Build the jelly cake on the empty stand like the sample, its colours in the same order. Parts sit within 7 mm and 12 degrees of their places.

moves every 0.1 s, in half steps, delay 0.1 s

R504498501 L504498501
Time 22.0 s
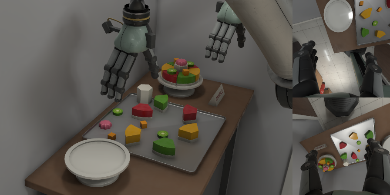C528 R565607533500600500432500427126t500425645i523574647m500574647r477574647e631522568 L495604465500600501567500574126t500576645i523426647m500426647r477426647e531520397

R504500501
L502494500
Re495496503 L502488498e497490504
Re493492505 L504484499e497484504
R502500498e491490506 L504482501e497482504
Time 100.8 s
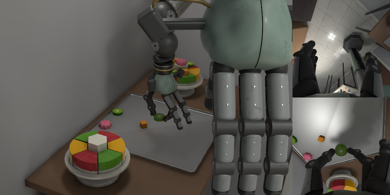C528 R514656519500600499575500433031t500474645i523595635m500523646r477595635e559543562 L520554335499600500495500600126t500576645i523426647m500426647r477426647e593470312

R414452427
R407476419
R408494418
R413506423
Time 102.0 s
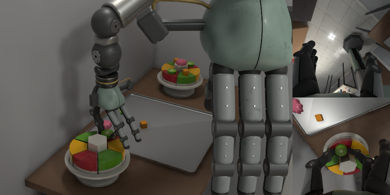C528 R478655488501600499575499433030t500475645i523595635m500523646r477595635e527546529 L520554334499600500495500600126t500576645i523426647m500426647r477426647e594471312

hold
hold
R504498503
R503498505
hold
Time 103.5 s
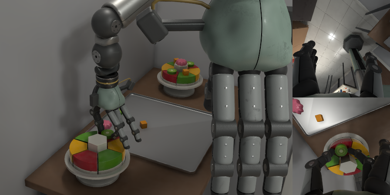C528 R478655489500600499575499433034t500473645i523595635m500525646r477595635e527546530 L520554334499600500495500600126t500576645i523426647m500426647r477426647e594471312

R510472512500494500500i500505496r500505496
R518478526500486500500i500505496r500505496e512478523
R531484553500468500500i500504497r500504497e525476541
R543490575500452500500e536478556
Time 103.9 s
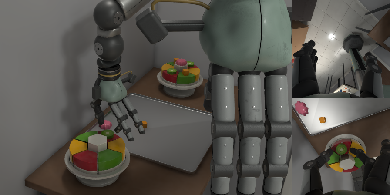C528 R480649492500600499580499440045t500468645i523601631m500531646r477601631e531541536 L520554334499600500495499600126t500576645i523426647m500426647r477426647e594470312

R550494591500440500500i500501499r500501499
R554496600500432500500
R556500600500430500500
R555508598500430500500
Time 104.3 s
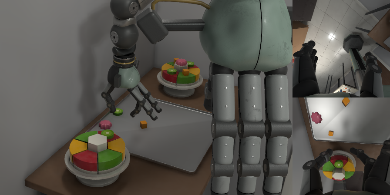C528 R489648510500600499597500475045t500468645i523602630m500531646r477602630e540537548 L520554334499600500495499600126t500576645i523426647m500426647r477426647e593470312

R552526591500434500500
R549544585500442500500e548518536
R540564567500456498500e527530517
R528576548500470500500e511540504
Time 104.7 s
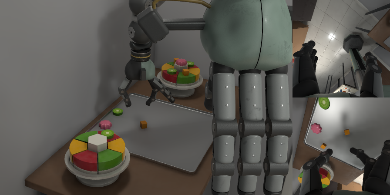C528 R500654530500600499597500523045t500467645i523602629m500531646r477602629e553538559 L520554334499600500495500600126t500576645i523426647m500426647r477426647e593470312

R514564523500486500500e503538496
R507542507500496500500
R502518498
hold
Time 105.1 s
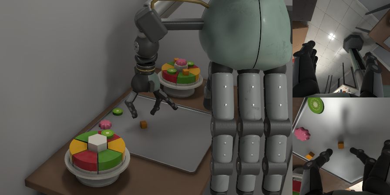C528 R504668537501600499593500537045t500467645i523602629m500531646r477602629e554545559 L520554335499600500495500600126t500576645i523426647m500426647r477426647e593470312

R502498498
hold
hold
hold
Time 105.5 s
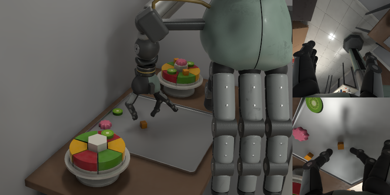C528 R504669536500600499593500537045t500467645i523602629m500531646r477602629e554545559 L520554334499600500495500600126t500576645i523426647m500426647r477426647e593470312

hold
R500498498
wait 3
R502506500t500504500m500497500
R502514498t500506500m500495500
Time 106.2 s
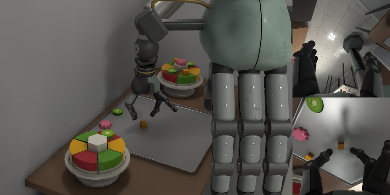C528 R504669536500600499593500537045t500468645i523602629m500531646r477602629e553546559 L520554334499600500495500600126t500576645i523426647m500426647r477426647e593470312

R502518498502500502500
R502518498t500506500m500495500
R502516498t500506500m500495500
R502514498t500506500m500495500
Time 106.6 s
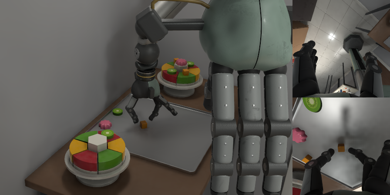C528 R504673536499600499593501537035t500473645i523602629m500526646r477602629e553548558 L520554334499600500495500600126t500576645i523426647m500426647r477426647e593470312

R502512500t500506500m500495500
R500510500t500506500m500495500
R502508500t500506500m500495500
Rt500506500m500495500
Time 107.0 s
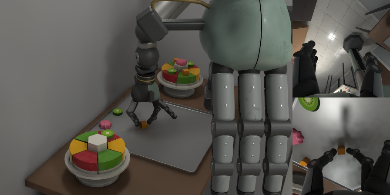C528 R503676536499600499593501537021t500480645i523602629m500519646r477602629e551550556 L520554334499600500495500600126t500576645i523426647m500426647r477426647e593470312

R502500500t500506500m500495500
Rt500502499m500498499
Ri500497503m500497499r500497503
R502498498i500495504r500495504
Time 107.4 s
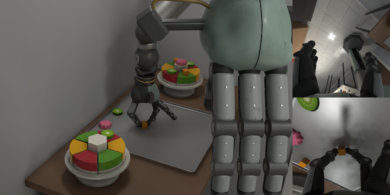C528 R503676536499600499593501537017t500483645i523602629m500518647r477602629e551550556 L520554334499600500495500600126t500576645i523426647m500426647r477426647e593470312

R502492498i500495504r500495504
R500480498t500502499m500496499
R499454496i500497502r500497502
R494428489
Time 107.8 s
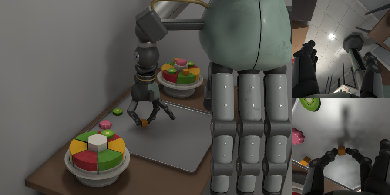C528 R503674536500600500593501537016t500483645i523597633m500517647r477597634e552549557 L520554334499600500495500600126t500576645i523426647m500426647r477426647e593470312

R480408474500498500500
R467402457500494498500
R453416438500492498500
R438436421500490500500e439478456
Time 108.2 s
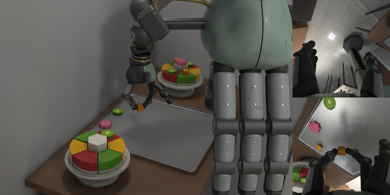C528 R498654529499600500592501539016t500483645i523595635m500517647r477595635e553541559 L520554335499600500495500600126t500576645i523426647m500426647r477426647e593470312

R429462411500488500500e424482437
R428480409500486498500e417494421
R428492407500486498500
R428500405500486500500
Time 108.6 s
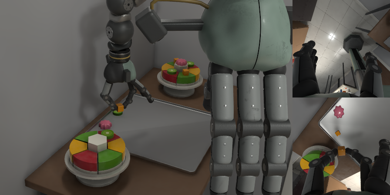C528 R480647507501600500587500549016t500483645i523595635m500517647r477595635e534538542 L520554334499600500495500600126t500576645i523426647m500426647r477426647e593470312

R433508412500486502500
R436514417500488502500
R451520438500492500500
R469522460500496500500
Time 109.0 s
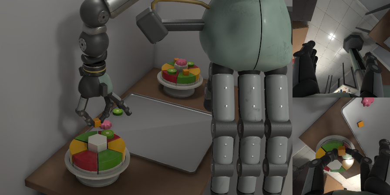C528 R467650490501600500583499556016t500483645i523595635m500517647r477595635e523542522 L520554334499600500495500600126t500576645i523426647m500426647r477426647e593470312

R485520481500498502500
R497514493
R502508500
hold
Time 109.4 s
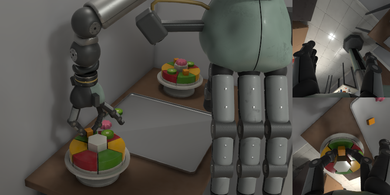C528 R464654487501600499582500557016t500483645i523595635m500517647r477595635e521545518 L520554334499600500495500600126t500576645i523426647m500426647r477426647e594470312

hold
hold
hold
hold
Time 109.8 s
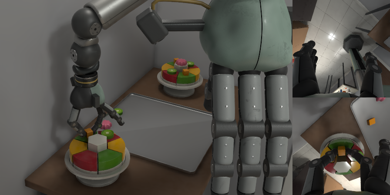C528 R464654487500600499582500557016t500483645i523595635m500517647r477595635e521545518 L520554334499600500495499600126t500576645i523426647m500426647r477426647e593470312

R504498503
hold
R504498503
hold
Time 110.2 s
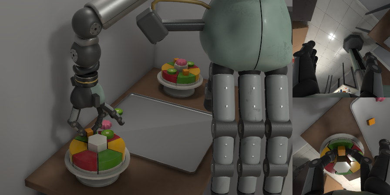C528 R464654487500600499582500557016t500483645i523595635m500517647r477595635e521545518 L520554334499600500495500600126t500576645i523426647m500426647r477426647e593470312

hold
R500490500500504500500
R500484500500506500500
R500488500500506500500
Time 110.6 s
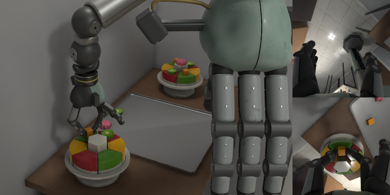C528 R464653487500600499583500555016t500483645i523595635m500517647r477595635e521545518 L520554334499600500495500600126t500576645i523426647m500426647r477426647e593470312

hold
R502500500500500500500
hold
hold
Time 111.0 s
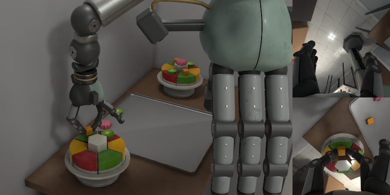C528 R464652487500600500584500554016t500483645i523595635m500517647r477595635e521544518 L520554334499600500495500600126t500576645i523426647m500426647r477426647e593470312

R502502498500502500500
R502504498
R502506498500502500500
R502506500
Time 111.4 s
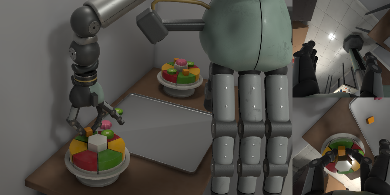C528 R464654487501600500585500553016t500483645i523595635m500517647r477595635e521545517 L520554334499600500495500600126t500576645i523426647m500426647r477426647e593470312

hold
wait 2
Rt500501500m500498499
R504500503t500499500m500499500
Rm500501500
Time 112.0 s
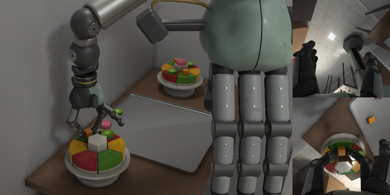C528 R464654487501600500585500553016t500483645i523595635m500517647r477595635e521545517 L520554334499600500495500600126t500576645i523426647m500426647r477426647e593470312

Rt500499500m500501500
R502498500t500499500m500502500
R502496500t500498500m500502500
R502478500t500495500m500505500
R504462503t500493500i500504497m500506500r500504497
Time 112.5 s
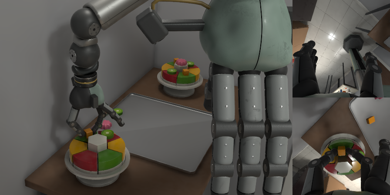C528 R464654487501600500585499553021t500481645i523595635m500520647r477595635e521545518 L520554334499600500495500600126t500576645i523426647m500426647r477426647e593470312

R506464509500498500500i500505496m500504500r500505496
R514476523500492500500t500496500i500506496r500506496
R524484547500482500500i500504497r500504497
R536488570500472500500
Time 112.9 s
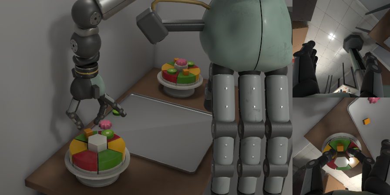C528 R466647491500600500583500556031t500475645i523601631m500524647r477601631e524540524 L520554334499600501495499600126t500576645i523426647m500426647r477426647e593470312

R543496585500464500500i500501499r500501499
R546510592500462500500
R543538585500464500500
R536562568498472500500
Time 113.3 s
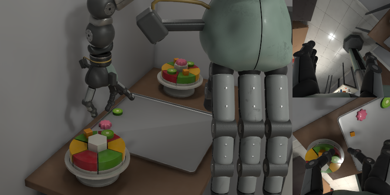C528 R473648507500600500567500574032t500474645i523602630m500524647r477602630e530538536 L520554334499600500495499600126t500576645i523426647m500426647r477426647e593470312

R526578546500482500500
R514578525500492500500e496538487
R507560507
R504536503
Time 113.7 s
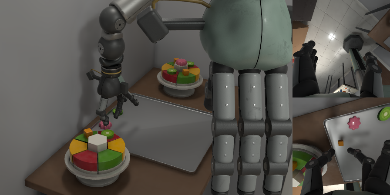C528 R478663517500600499556500583032t500474645i523602629m500524647r477602629e533544539 L520554334499600500495500600126t500576645i523426647m500426647r477426647e593470312

R502516498
hold
hold
hold
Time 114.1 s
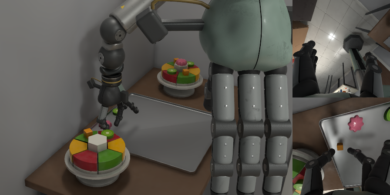C528 R479669518500600499556500583032t500474645i523602629m500524647r477602629e532548537 L520554334499600500495500600126t500576645i523426647m500426647r477426647e594470312

hold
hold
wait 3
R500512500500500502500
R500526500
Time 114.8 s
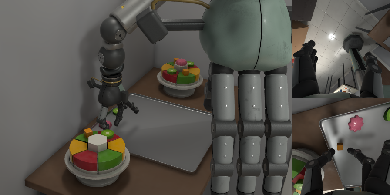C528 R479669518500600499556500583032t500474645i523602629m500524647r477602629e532548537 L520554334499600500495500600126t500576645i523426647m500426647r477426647e593470312

R502530500
R502524500500502500500
R502514498
hold
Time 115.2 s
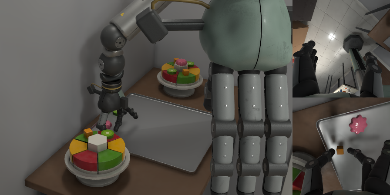C528 R478675518500600499556501583032t500474645i523602629m500524647r477602629e532552535 L520554334499600500495500600126t500576645i523426647m500426647r477426647e593470312

hold
hold
Rt500504500m500496500
R502500500t500506500m500495500
Rm500495500
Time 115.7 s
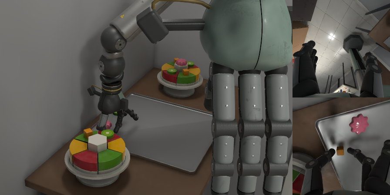C528 R478675517500600499557501582027t500477645i523602629m500522647r477602629e532552535 L520554334499600500495500600126t500576645i523426647m500426647r477426647e593470312

R502500500t500506500m500495500
Rt500506500m500495500
Rt500506500m500495500
Rt500501500m500498500
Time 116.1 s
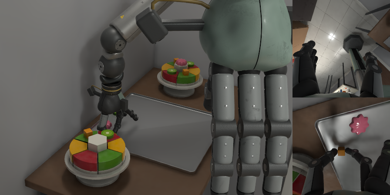C528 R478675517500600499556501583017t500483646i523602629m500517647r477602629e532552535 L520554334499600500495500600126t500576645i523426647m500426647r477426647e593470312

Rt500502499i500498502m500496498r500498502
R502496500i500496504r500496503
R502492500t500504499i500495504m500495499r500495504
R502474500i500497502m500495499r500496504
R502452500
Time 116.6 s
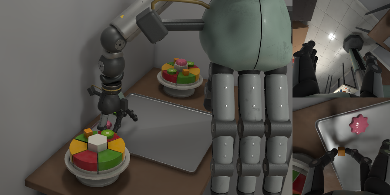C528 R478674518500600499557501582016t500483645i523598633m500517647r477598633e532551536 L520554334499600500495500600126t500576645i523426647m500426647r477426647e593470312

R502420500i500498502r500497502
R502396498r500499501
R501384492500502500500
R502386480500504500500i500501499r500499501
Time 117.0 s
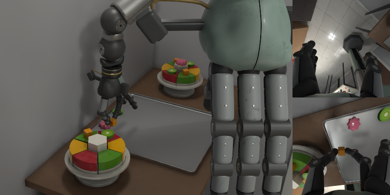C528 R478656517499600499557501582016t500483645i523597634m500517647r477597634e535539543 L520554334499600500495500600126t500576645i523426647m500426647r477426647e593470312

R502416443500510500500r500501499
R503448407500518498500e472476464
R502476382500522498500
R501492376500526498500r500499500
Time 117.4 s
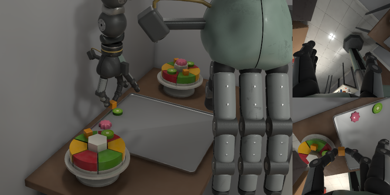C528 R479641506499600499563501578016t500483645i523596635m500517647r477597634e534533541 L520554335499600500495500600126t500576645i523426647m500426647r477426647e593470312

R505502375500526498500
R503502378500526500500r500498502
R504522391498522500500
R505542407498518500500
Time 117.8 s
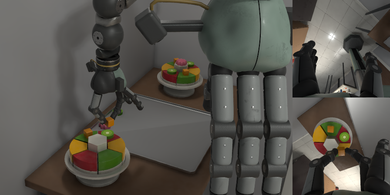C528 R479640480500600500577500564016t500483645i523596635m500517647r477596634e525535527 L520554334499600500495500600126t500576645i523426647m500426647r477426647e593470312

R504550446500510500500r500501499
R502548480500504502500
R502534498
R504520503
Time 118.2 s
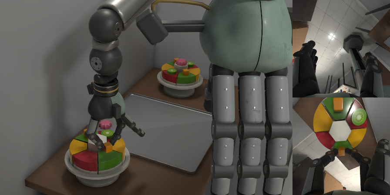C528 R479650466500600500582500557016t500483645i523596635m500517647r477595636e521543516 L520554334499600501495499600126t500576645i523426647m500426647r477426647e593470312

R502508502
hold
hold
R502500502t500502499i500502498m500496499
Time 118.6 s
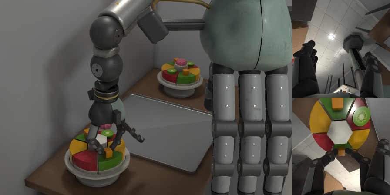C528 R479653466500600500582500557016t500483645i523596635m500517647r477594636e521545515 L520554334499600500495500600126t500576645i523426647m500426647r477426647e593470312

R502502502t500501500i500501499m500499500r500501499
Rt500499500i500501500m500501500r500501500
hold
Rt500499500m500501500r500501499
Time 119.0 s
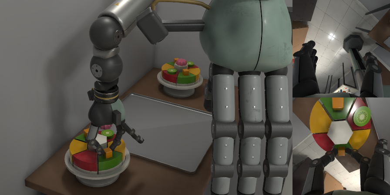C528 R479653466500600500582500557017t500483645i523594637m500517647r477593637e521545515 L520554334499600500495499600126t500576645i523426647m500426647r477426647e593470312

R502496500t500499500i500501500m500501500
R502482500t500496500i500501500m500503500r500498502
R502468502t500493500i500502498m500506500r500502498e499476504
R503468515t500491499i500504497m500509499r500506496
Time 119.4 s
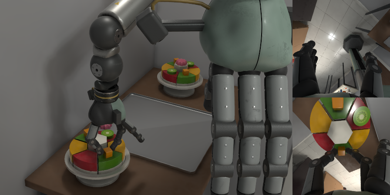C528 R479652466500600500582500557020t500481646i523596635m500519647r477594636e521544516 L520554334499600500495499600126t500576645i523426647m500426647r477426647e593470312

R504478531500502500500t500489499i500506495m500510499r500507494
R505488560502506502500t500488500i500505496m500511500r500507495
R504490586501508504500t500490500m500509500
R505492605501508506500r500502498
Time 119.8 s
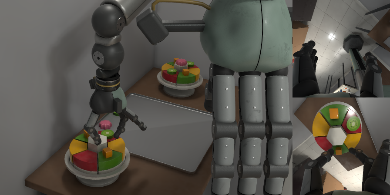C528 R479647475498600500584501555044t500469645i523601630m500531647r477601630e524539526 L520554334499600501495499600126t500576645i523426647m500426647r477426647e593470312

R506494611500510508500i500501499
R507496615500512508500m500501500r500503498
R507498615502510509500r500503498
R507498615503510507500r500503497
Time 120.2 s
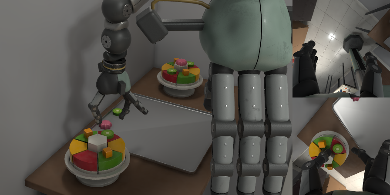C528 R480646499493600501587506548053t500464645i523601630m500535647r477601631e535538543 L520554334499600500495499600126t500576645i523426647m500426647r477426647e593470312

R507498613503512507500i500502498e545494551
R506500611502512509500r500501499e548492548
R506504611502512509500r500503497
R506510611503512507500
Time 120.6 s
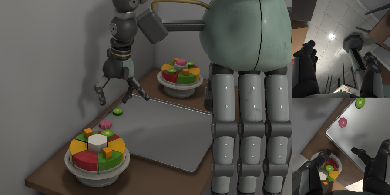C528 R481647524487599504591510541053t500464645i523601631m500535647r477600631e546537554 L520554334499600500495499600126t500576645i523426647m500426647r477426647e594471312

R506520611503510507500r500503497
R507534605503508507500
R506550597503508507500
R504564574503508505500
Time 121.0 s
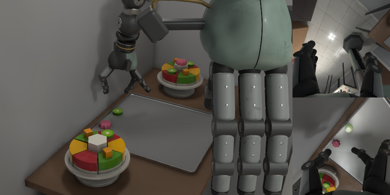C528 R481653548483598506593514534053t500464645i523601631m500535647r477601631e554541559 L520554334499600500495500600126t500576645i523426647m500426647r477426647e593471312

R505570550
R503560525502502502500
R502538509e483516485
R502516500e488506490
